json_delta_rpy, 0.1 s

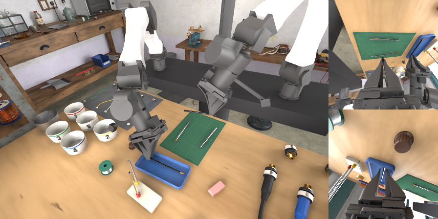R 529 -22 20, 19 55 -82, -96 -7 -27, 15. L 328 104 97, 23 -46 -86, 97 17 17, 5. Camera 763 246 474, -62 -48 -62, -55 83 -10

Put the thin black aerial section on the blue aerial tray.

{"right": {"position": {"x": -1.8, "y": -0.9, "z": 4.5}, "rotation": {"roll": -0.1, "pitch": 0.2, "yaw": 0.0}}, "left": {"position": {"x": 0.3, "y": 0.7, "z": -0.1}, "grip": 0.00}}
